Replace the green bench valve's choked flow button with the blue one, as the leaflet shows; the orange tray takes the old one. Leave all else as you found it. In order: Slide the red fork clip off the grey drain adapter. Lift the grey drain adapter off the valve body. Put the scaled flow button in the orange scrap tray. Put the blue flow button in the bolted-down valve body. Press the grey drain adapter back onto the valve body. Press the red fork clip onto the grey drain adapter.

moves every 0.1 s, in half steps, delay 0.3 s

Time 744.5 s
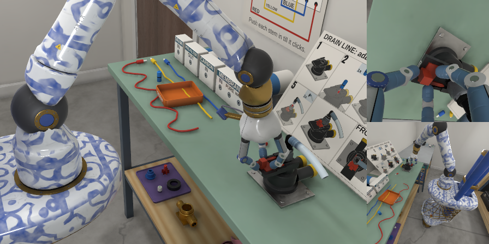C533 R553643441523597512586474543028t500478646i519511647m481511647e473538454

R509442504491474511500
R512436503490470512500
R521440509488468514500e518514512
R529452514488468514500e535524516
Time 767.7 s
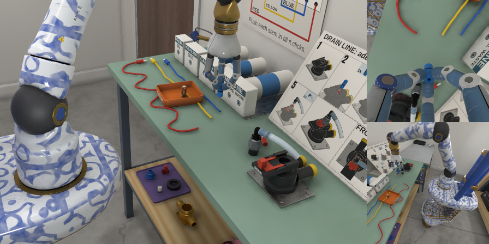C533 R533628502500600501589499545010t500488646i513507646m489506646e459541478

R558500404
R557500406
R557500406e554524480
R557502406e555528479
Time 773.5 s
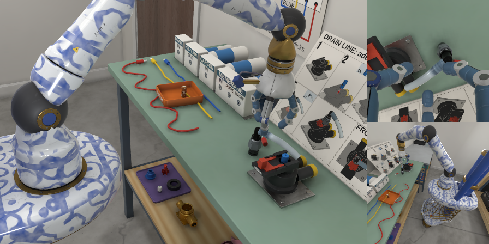C533 R558636470498600502541499591049t500467647i528516646m472516647e482549467

R495500511503494499500
hold
R500498500500500500500
hold
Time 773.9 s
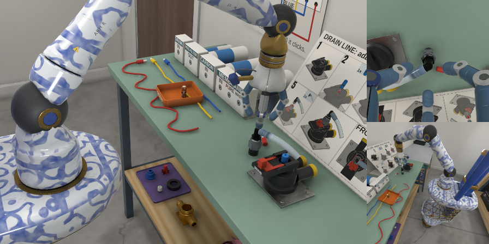C533 R555636478497600502523499597049t500467647i528516646m472516647e480548468

hold
R499518497
R499540497500498500500
R498566499e515520514
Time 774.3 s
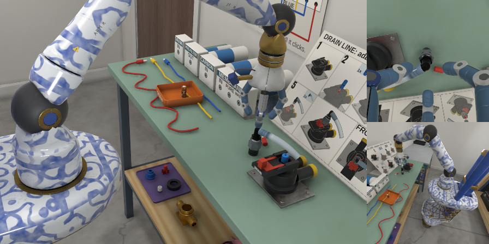C533 R555636478497600503522498597049t500467647i528516646m472516647e480548468

R498580499500498500500e518526517
R498568499
R499548497
R500524500
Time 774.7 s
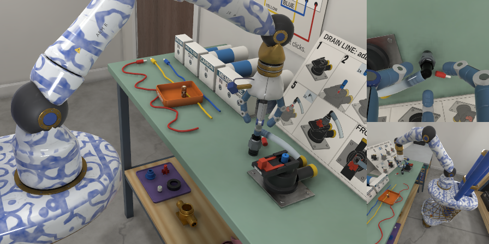C533 R555644478497600503522498598049t500467647i528516646m472516647e482551470

R499508502
hold
Rt500503500i498499500m502499500
Rt500505500i496498500m504498500
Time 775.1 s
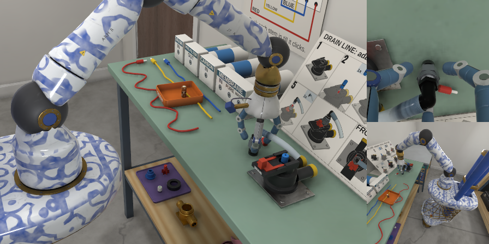C533 R555655478497600502521498598049t500467647i528516646m472516647e485554471

Rt500505500i496498500m504498500
Rt500505500i496498500m504497500
Rt500505500i496498500m504497500
Rt500505500i496498500m504497500
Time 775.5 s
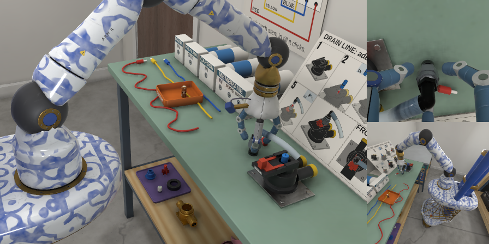C533 R555655478497600503521498598045t500470647i527515646m474515647e485554471

Rt500505500i496497500m504498500
Rt500505500i496497500m504498500
Rt500505500i496497500m504498500
Rt500501500i499500500m501500500
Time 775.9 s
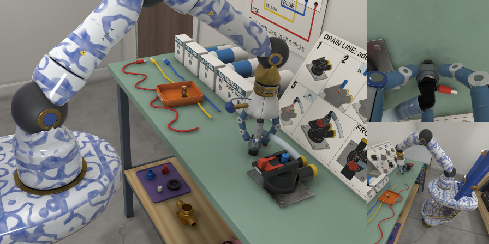C533 R555655478497600503521498598033t500477647i522513646m478512647e485554471

Rt500510495i488493494m512493494
Rt500519490i477486486m523486486
Rt500525485i470482478m531482478
Rt500524486
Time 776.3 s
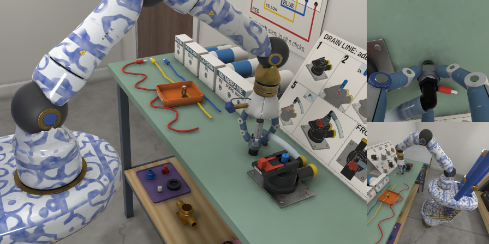C533 R555655478497600503521498598028t500480647i519511647m481511647e485554471

Ri471483480
Rt500523487m529482479
hold
R500498500
R500486500500502500500
R501470498500504500500
R501446498498510499500
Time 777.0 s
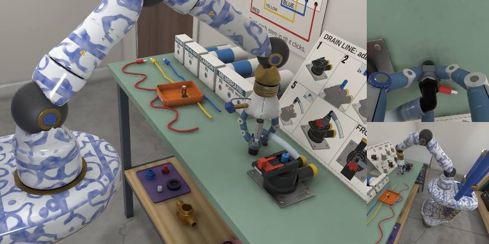C533 R555655478497600503521498598023t500482646i518510646m482511646e485554471

R498424499498514499500
R502410494498516499500
R505410484498520499500
R513430466498520499500
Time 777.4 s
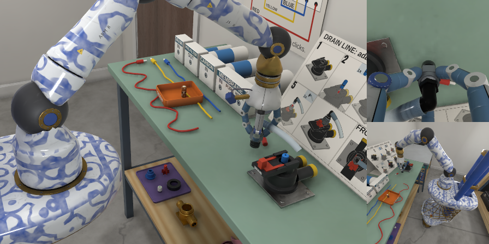C533 R555645478498600502528499596023t500482646i518510646m482511646e481550470

R521454447498520499500e506498487
R531478424499520502500
R535496413499518502500
R536504409498518499500
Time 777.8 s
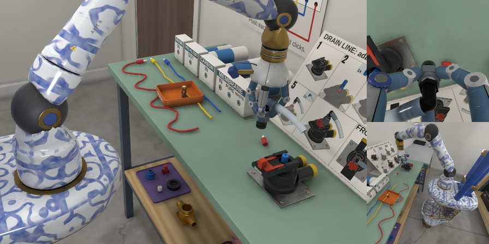C533 R557630473499600502539499592023t500482646i518510646m482511646e479547467

R532506418497516498500
R522504440498512499500
R514502464498508499500
R507500483
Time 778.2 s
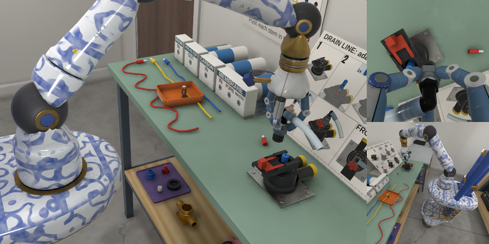C533 R564629455499600501552500586023t500482646i518510646m482511646e485549462

hold
hold
hold
R498512499501498498500
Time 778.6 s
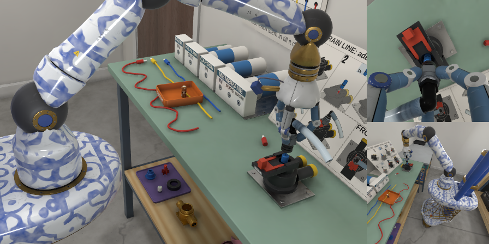C533 R567630448500600500556500583023t500482646i518510646m482511646e488551459

R498526499
R498536499501498498500
R500538500501498498500
R500534500
R500528500e507510507
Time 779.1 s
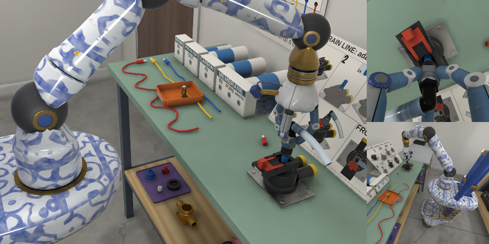C533 R567634448500600500555500583023t500482646i518510646m482511646e489552459

R500522500e506508509
R500518500
R500516500
hold
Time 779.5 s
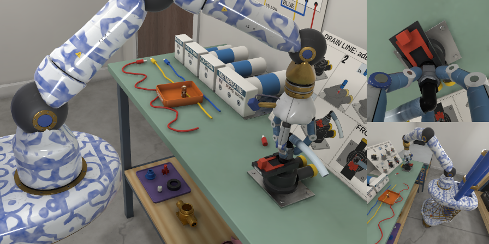C533 R567640448501600501555499584023t500482646i518510646m482510646e490553460

R502508501
R502502501
hold
R501502503
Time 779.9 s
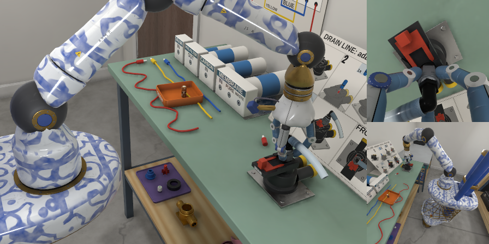C533 R566641447501600501554499584023t500482646i518510645m482510645e490553460

hold
hold
R500498500
R500494500
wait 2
Rt500512494i484491492m516491492
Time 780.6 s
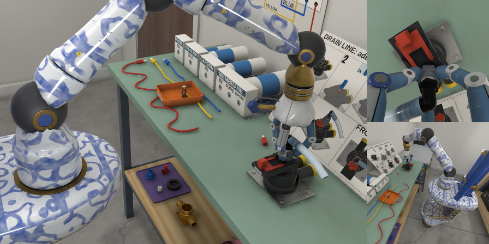C533 R567641447501600501554499584023t500482646i518510645m482510646e490553460

Rt500501500i499500500m501500500
Rt500499500i501500500m499500500
Rt500499500i501501500m499501500
Rt500499499i501501499m499501499
Rt500498499i501501499m498501499
Rt500494500i504503500m496502500
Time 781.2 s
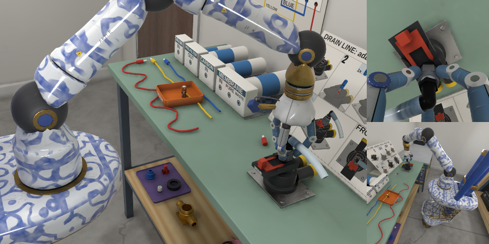C533 R567640447501600501554499584027t500479647i519511646m481511647e490553460

hold
hold
hold
R500490500t500496500i503502500m497502500
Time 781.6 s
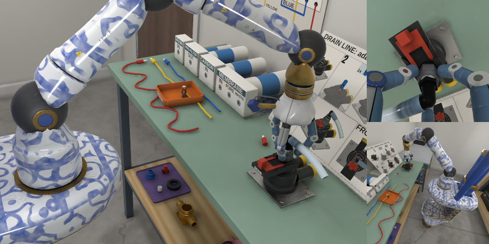C533 R567640448501600501554499584035t500475646i522513646m478513646e490553460

R500474500
R500450500
R500426500
R493426496501496498500
R477448487502492497500
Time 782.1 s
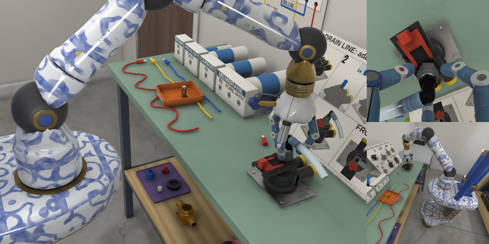C533 R567637448501600501555499584044t500470646i526515646m475514646e489552460

R455474478502484494500
R431494467502476489500
R416510457503470485500
R408518454504466483500e408444458
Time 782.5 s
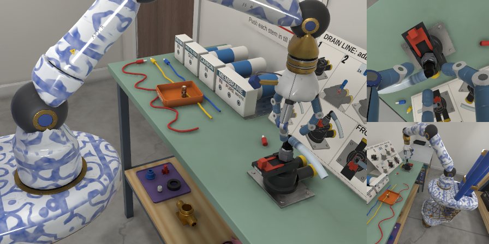C533 R565624446502600502552497585045t500469646i526516646m474515646e484547457

R418528461503464485500
R433544468501464484500
R455560478500468486500
R479570489500474488500
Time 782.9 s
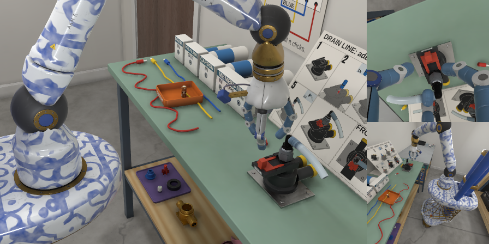C533 R546626437514599506529490595046t500469646i526516646m474515646e462532448

R495568497503482492500
R500554500
R502534501
R502514501500500500500
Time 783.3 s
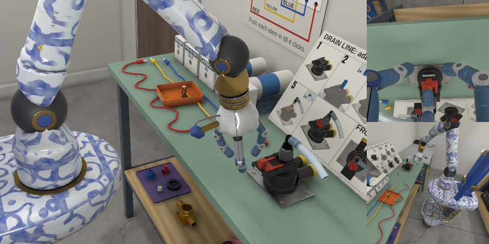C533 R539639434522597511506487599046t500469646i526516646m474515646e462532444

hold
hold
R513498506
R524498511
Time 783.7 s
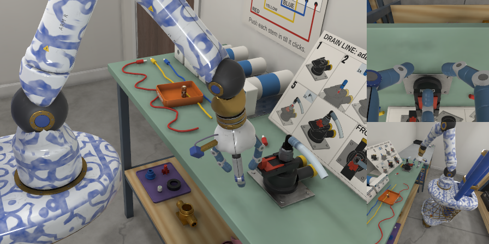C533 R539645434523597512504486599046t500469646i526516646m474515646e465533444

R531500515
R532500516
R533498515
R527498513
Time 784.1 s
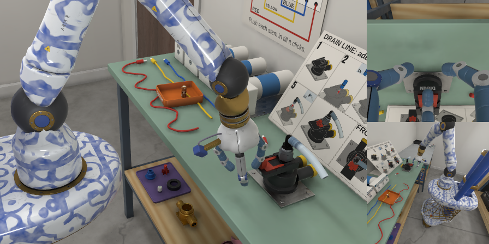C533 R541645435523597512504486599046t500469646i526516646m474515646e466534445

R516498508
hold
Rm496502501
Rm495503502
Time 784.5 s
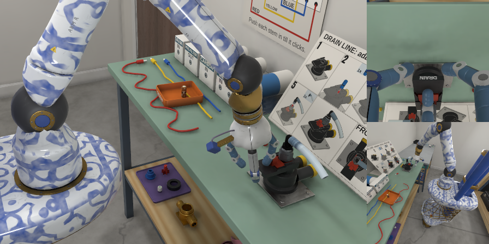C533 R548645438522597512504486599045t500469646i526516646m474515646e471536447

hold
R502502501m494504502
Rm494504502
R500500500m493504502
R489496495
R473486487498500503500m493505502
R453468476497500505500m497502500
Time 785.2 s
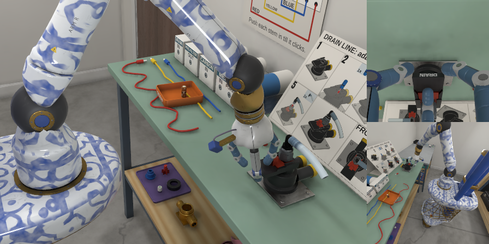C533 R548645438523596512504486599044t500469646i526516646m476514646e471536447

R443448470497500505500t500496500i504502500m498501499
R447430472497500505500t500490500i509505500m495503499
R453418476496500507500t500486500i513507500m490505499
R459414478496500509500t500488500i511506500m490505500
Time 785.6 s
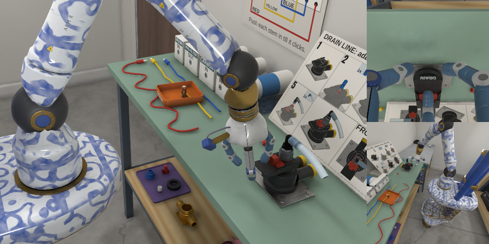C533 R543641435522597511504487599049t500469646i526516646m470518648e465533445

R467422481497500508500
R475444486497500505500m497502500
R486464493
R492484497
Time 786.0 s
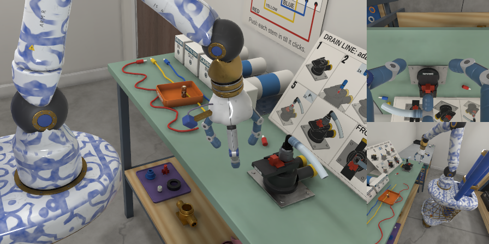C533 R532623430518598509505490599075t500454647i539523646m460523647e447527438

R498496499
hold
hold
hold
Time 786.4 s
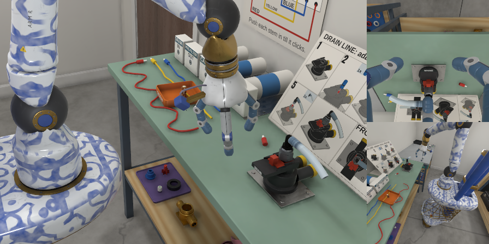C533 R529617428516598508505491599079t500453647i541524646m459524647e444527437

hold
hold
hold
hold
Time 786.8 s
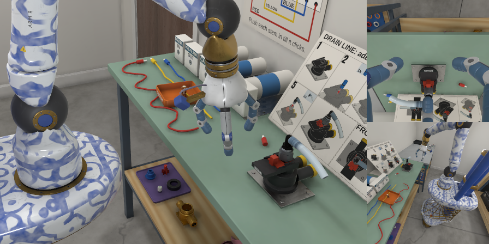C533 R529617428516598508505491599079t500453647i541524646m459524647e444527437

hold
hold
hold
hold
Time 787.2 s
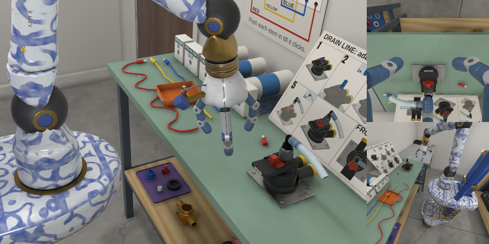C533 R529617428516598508505491599079t500453647i541524646m459524647e444527437

done
